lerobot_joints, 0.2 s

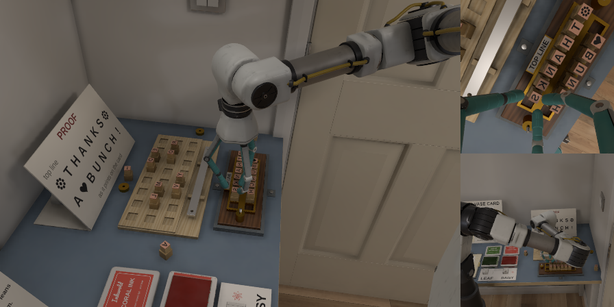R joints 35 62 -62 122 60 -88 -146, 414 -304 72, -5 -3 -100, -93 -37 6, 23, tips 0 -27 199, 12 7 200, -11 7 200. Torso joints 488. Base. Camera 138 265 691, 36 -68 -64, -86 -50 5
{"j1.pos": 35.4, "j2.pos": 61.9, "j3.pos": -61.8, "j4.pos": 122.4, "j5.pos": 59.9, "j6.pos": -87.6, "j7.pos": -146.3, "grip.pos": 13, "thumb_x.pos": 0.0, "thumb_y.pos": -26.7, "thumb_z.pos": 199.4, "index_x.pos": 11.8, "index_y.pos": 7.0, "index_z.pos": 200.0, "middle_x.pos": -11.3, "middle_y.pos": 7.0, "middle_z.pos": 199.8, "t1.pos": 487.9, "forward.pos": 0.0, "left.pos": 0.0, "turn_left.pos": 0.0}

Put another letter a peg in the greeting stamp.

{"j1.pos": 38.1, "j2.pos": 56.1, "j3.pos": -61.2, "j4.pos": 123.9, "j5.pos": 60.3, "j6.pos": -93.7, "j7.pos": -134.6, "grip.pos": 13, "thumb_x.pos": 0.0, "thumb_y.pos": -27.3, "thumb_z.pos": 199.4, "index_x.pos": 12.5, "index_y.pos": 7.2, "index_z.pos": 199.8, "middle_x.pos": -11.1, "middle_y.pos": 7.0, "middle_z.pos": 199.8, "t1.pos": 487.9, "forward.pos": -0.1, "left.pos": 0.0, "turn_left.pos": 0.0}
